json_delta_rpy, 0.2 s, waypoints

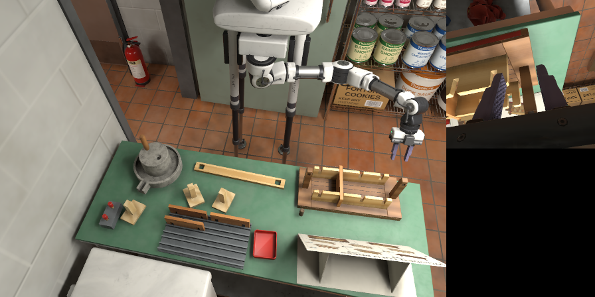R 506 616 139, 45 2 -89, -4 100 0, 40. Base. Camera 1382 145 1321, -55 -17 -82, -22 97 -6

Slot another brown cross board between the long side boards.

{"arm": {"position": {"x": 11.9, "y": -16.1, "z": -0.5}, "rotation": {"roll": 0.0, "pitch": 0.0, "yaw": -2.2}, "grip": 0.39}, "base": {"forward": 0.0, "left": -0.2, "turn_left": 0.0}}
